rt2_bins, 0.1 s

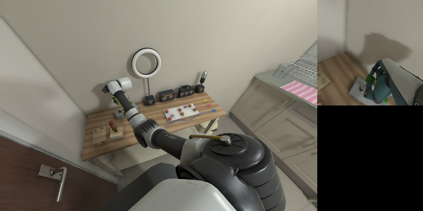R 671 -109 152, -1 25 -97, 100 6 1, 13, tips 16 27 107, 17 65 108, 6 45 63, -10 43 55, -22 42 51. Base. Head -36 47. Camera 56 -49 697, 55 -40 -74, -59 -81 0

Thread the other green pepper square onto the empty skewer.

0 128 128 122 128 128 128 255 128 128 128 128 128 128 128 128 128 128 128 128 128 128 128 128 128 128 128 128
